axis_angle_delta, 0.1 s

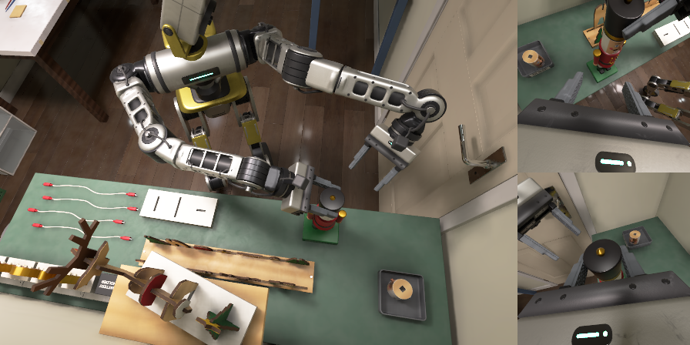R 612 226 274, 42 77 -47, 88 -48 0, 56. L 568 336 254, 27 -60 -75, -91 -41 0, 72. Base. Camera 791 57 941, -42 3 -91, 28 96 -10

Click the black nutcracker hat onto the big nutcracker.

right position: 0.0 0.0 0.1; gripper: 8.0
left position: 0.0 0.0 0.0
base: 0.0 0.0 0.0
